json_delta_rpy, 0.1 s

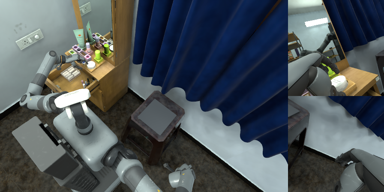R 338 -469 132, 0 0 -100, 97 -25 0, 96, tips 17 -13 122, 29 106 123, 6 107 125, -18 107 121. L 392 548 207, 43 -43 -79, -83 16 -54, 29, tips 17 -15 124, 26 -78 125, 6 -43 75, -13 -41 67. Base. Camera -47 -330 1365, 43 28 -86, 68 -72 11

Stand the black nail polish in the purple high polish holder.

{"left": {"position": {"x": -3.8, "y": -1.5, "z": -5.7}, "rotation": {"roll": 3.1, "pitch": -0.9, "yaw": -2.6}}}
